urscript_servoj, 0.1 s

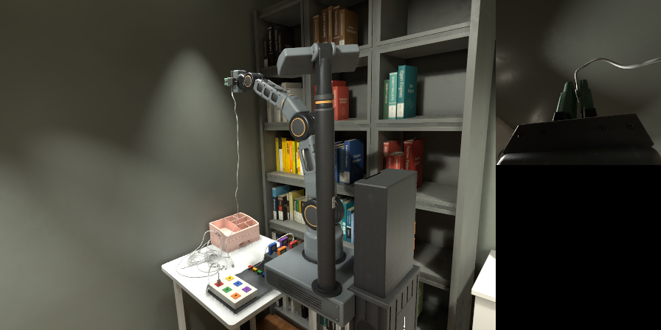R joints 4 6 56 1 22 89, 592 -38 913, 99 -7 11, 11 0 -99, 10. Torso joints 580. Base. Camera -495 832 762, 74 -65 -18, -67 -74 -6
servoj([0.0727, 0.0962, 0.9858, 0.0166, 0.3799, 1.5608])
rq_move(228)
set_torso([0.580])
set_base([0.000, 0.000, 0.0000])

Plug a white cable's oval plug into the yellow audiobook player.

servoj([0.1340, 0.0679, 1.0778, -0.0049, 0.4496, 1.5779])
rq_move(255)
set_base([0.000, 0.000, 0.0004])
